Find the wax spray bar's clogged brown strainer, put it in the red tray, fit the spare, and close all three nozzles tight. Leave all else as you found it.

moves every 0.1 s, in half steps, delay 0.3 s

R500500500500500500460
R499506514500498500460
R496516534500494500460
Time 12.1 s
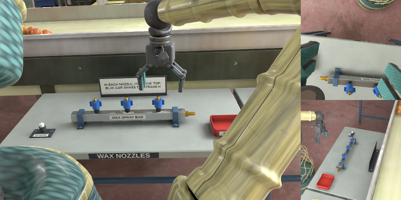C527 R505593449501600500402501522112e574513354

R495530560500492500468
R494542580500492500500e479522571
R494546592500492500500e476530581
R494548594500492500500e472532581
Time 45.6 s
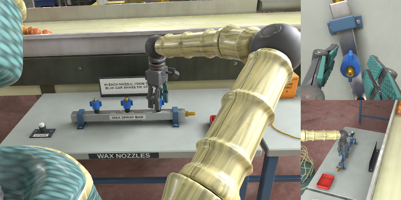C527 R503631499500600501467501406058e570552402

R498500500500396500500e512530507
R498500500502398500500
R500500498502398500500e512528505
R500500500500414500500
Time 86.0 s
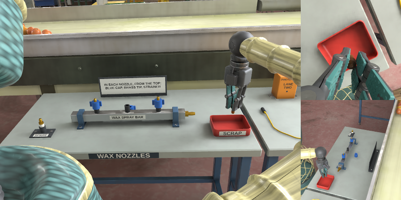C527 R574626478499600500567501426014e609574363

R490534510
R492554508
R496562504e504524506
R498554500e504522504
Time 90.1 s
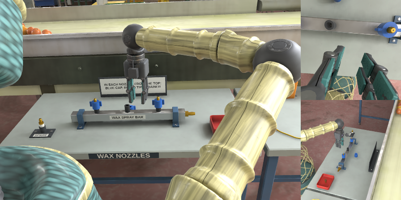C527 R478617485499600499597500477036e569559406

R396500505500484502500e426498543
R396500503500484502500e424498541
R394500503500482500500e420500538
R396500503500482500500e418502536
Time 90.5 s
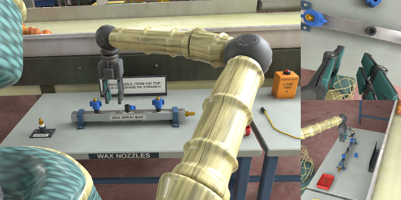C527 R455617486500600499600500490036e553558416

R394500503500484502500e416502532
R396500505502484502500e415502530
R394500503502484500500e411506528
R394500503502482500500e407506526
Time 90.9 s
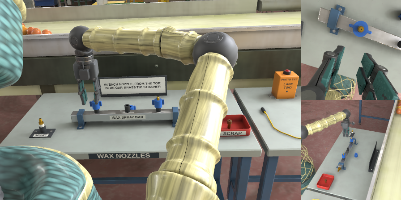C527 R432617487500600499600500503036e534558424

R394502505500482502500e407508522
R394502505500484502500e405510518
R398510503502484500500e405516516
R400522503502482500500e407524514
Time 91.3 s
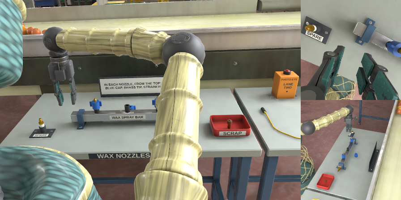C527 R409617488500600499599501516036e514559430

R416542504502482502500
R436558503502484502500
R462558502502484500500
R484546501500484500500
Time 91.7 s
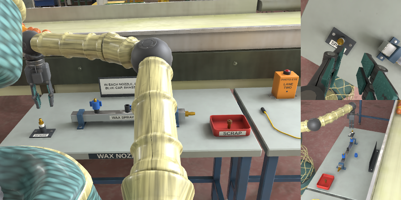C527 R387622489500600499596500529036e494564433

R498524500500490502500
Re508512504
hold
hold
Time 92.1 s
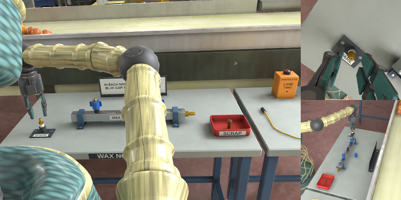C527 R382632490500600499592501539036e489569435

R500500500
hold
R502500500
hold
hold
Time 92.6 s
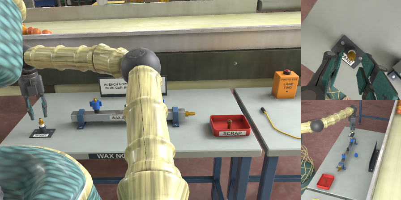C527 R382632490499600499592501539036e489570435

hold
R500516500
R500532500
R500542500
R500542500
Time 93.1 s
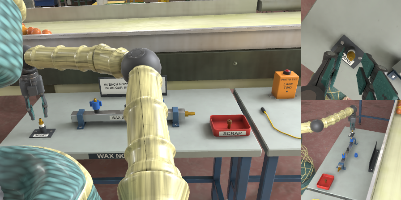C527 R382632490499600499592501539036e490570435

R500536500e502522506
R500526500e502518504
R500512500e502510502
R500502498
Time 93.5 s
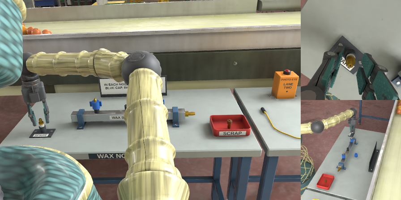C527 R382641490500600499592501539036e490574436

hold
hold
R500500500500500500464
hold
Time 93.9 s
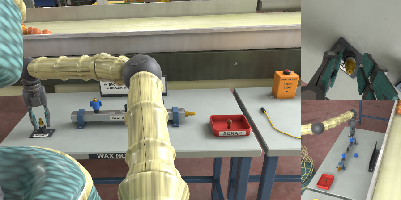C527 R382644490499600499592501539036e490576437

hold
hold
hold
hold
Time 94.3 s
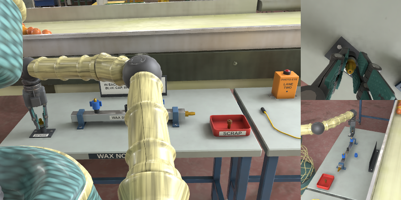C527 R382644490499600499592501539015e490576437

R500480500
R500460500
R502440500
R504430500e502468490
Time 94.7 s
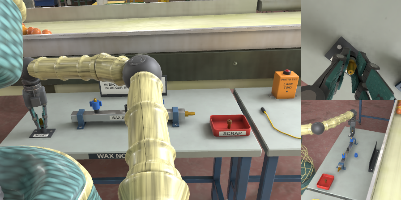C527 R382643490499600499592501539015e490575436

R514416503e506464490
R528410503e519462489
R548416506
R568432509
